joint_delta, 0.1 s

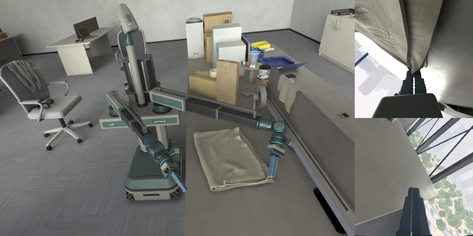R joints -33 158 155 6 -17 129, 830 356 102, 78 55 -30, 58 -45 67, 0. L joints 55 212 213 55 -80 145, 710 765 39, 76 -33 -56, -12 78 -62, 3. Torso joints 435. Camera 1442 432 848, -84 -9 -53, -5 99 -10

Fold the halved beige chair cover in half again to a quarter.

R500500500500500500501 L497502502489509492498
